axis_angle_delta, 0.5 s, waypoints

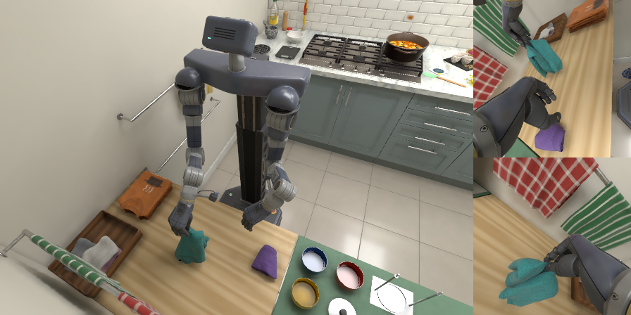R 559 5 1002, 15 0 -99, 99 0 15, 0, tips 15 42 125, 26 52 126, 1 50 127, -13 47 121, -28 49 109. L 379 219 953, 0 0 -100, -65 76 0, 27, tips 15 -26 124, 21 -68 125, 4 -68 125, -12 -68 122, -28 -71 109. Base. Camera 813 411 1899, -58 -33 -75, -44 90 -6

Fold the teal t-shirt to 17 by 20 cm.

right position: -4.8 0.0 1.5; rotation: -0.08 1.00 0.00 3.8; thumb: 0.4 3.2 -1.5; index: -0.7 -1.7 -0.8; middle: 0.3 -1.1 -0.6; ring: 0.0 0.0 0.0; little: 0.0 0.0 0.0
left position: 0.0 0.0 0.0; gripper: 2.7; thumb: 0.0 0.0 0.0; index: 0.0 0.0 0.0; middle: 0.0 -0.1 0.0; ring: 0.0 0.0 0.0; little: 0.0 0.0 0.0
base: 0.0 0.0 0.0
